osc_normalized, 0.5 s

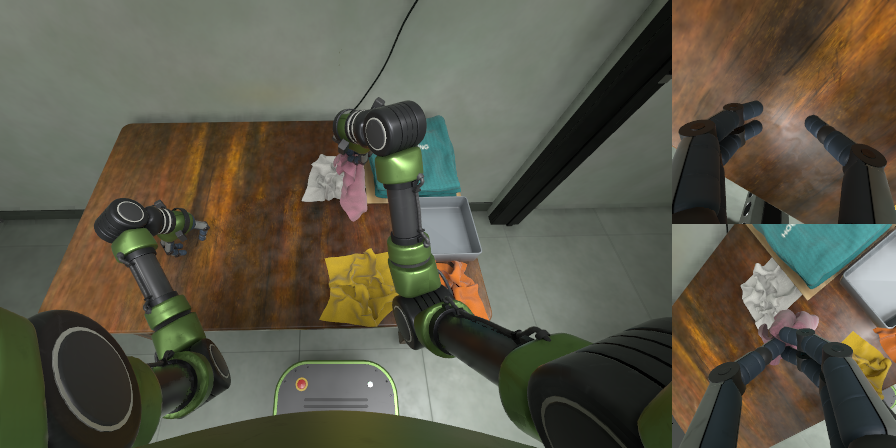R 593 -38 327, 40 -3 -92, -53 -82 -21, 0, tips 0 -8 146, 12 4 147, -12 3 147. L 479 403 92, 8 9 -99, 60 -80 -2, 44, tips 0 31 146, 12 -30 147, -12 -30 147. Base. Head 0 60. Camera 100 1 859, 50 0 -87, 0 -100 0

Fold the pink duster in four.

[0.000, 0.000, 0.000, 0.000, 0.000, 0.000, 0.99, 0.000, 0.000, 0.000, 0.000, 0.000, 0.000, 0.000, 0.000, 0.000, 0.000, 0.000, 0.000, 0.000, 0.000, 0.000, 0.31, 0.000, 0.000, 0.000, 0.000, 0.000, 0.000, 0.000, 0.000, 0.000, 0.000, 0.000, 0.000, 0.000, 0.000]
